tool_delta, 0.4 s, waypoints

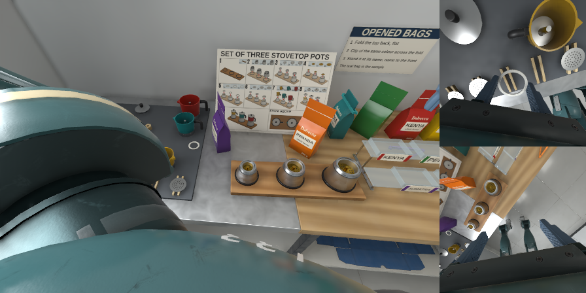R 355 161 199, 0 100 0, 71 0 -71, 110. L -268 478 340, 1 100 1, 79 0 -61, 59. Base. Head 45 47. Camera 537, 0 73 68, 100 0 0

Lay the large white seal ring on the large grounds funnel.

R500500500 L616594436500500500495 B500500500
